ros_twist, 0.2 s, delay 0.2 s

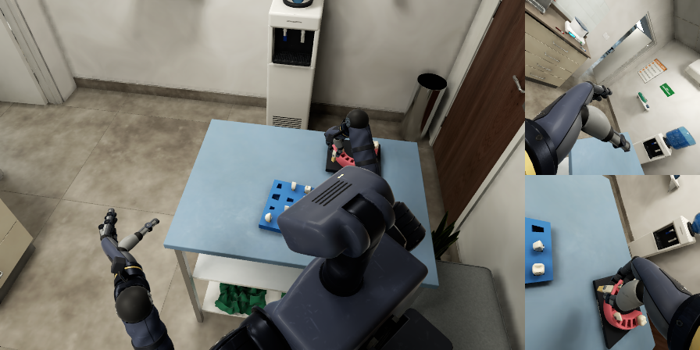R 490 -538 992, -17 -10 -98, 98 -11 -16, 5, tips 15 32 124, 16 58 125, 7 45 62, -10 42 56, -22 42 51. L 510 217 1228, 58 -81 -5, -81 -58 5, 96, tips 15 12 123, 21 -106 124, 4 -106 125, -13 -107 122, -28 -104 102. Base. Camera -101 321 1997, 50 -43 -75, -64 -77 1

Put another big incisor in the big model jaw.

right_twist: {linear: {x: -0.009, y: -0.143, z: -0.019}, angular: {x: 0.01, y: -0.02, z: 0.34}}
right_gripper: {position: 0.000}
right_thumb: {thumb_x: 0.000, thumb_y: 0.000, thumb_z: 0.000}
right_index: {index_x: 0.000, index_y: 0.000, index_z: 0.000}
right_middle: {middle_x: 0.000, middle_y: 0.000, middle_z: 0.000}
right_ring: {ring_x: 0.000, ring_y: 0.000, ring_z: 0.000}
right_little: {little_x: 0.000, little_y: 0.000, little_z: 0.000}
left_twist: {linear: {x: 0.000, y: 0.000, z: 0.000}, angular: {x: 0.00, y: 0.00, z: 0.00}}
left_gripper: {position: 0.096}
left_thumb: {thumb_x: 0.000, thumb_y: 0.000, thumb_z: 0.000}
left_index: {index_x: 0.000, index_y: 0.000, index_z: 0.000}
left_middle: {middle_x: 0.000, middle_y: 0.000, middle_z: 0.000}
left_ring: {ring_x: 0.000, ring_y: 0.000, ring_z: 0.000}
left_little: {little_x: 0.000, little_y: 0.000, little_z: 0.000}
cmd_vel: {linear: {x: 0.000, y: 0.000}, angular: {z: 0.00}}
